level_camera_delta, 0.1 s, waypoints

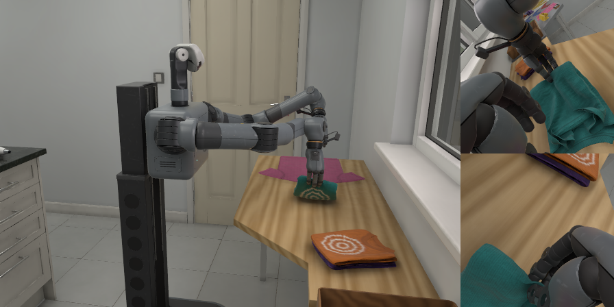R 347 513 1480, 6 93 37, -14 37 -92, 0, tips 18 45 120, 25 59 125, 6 58 124, -13 52 121. L 389 416 1721, -1 98 -18, 5 18 98, 36, tips 16 -21 123, 26 -73 125, 6 -73 124, -15 -73 121. Base. Camera 614, 0 26 97, 100 0 0

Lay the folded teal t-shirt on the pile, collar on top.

R500481499500500500500t505528484i498476489m500488495r500500500 L500500500500500500499t500500500i500501500m500501500r500501500 B500500500
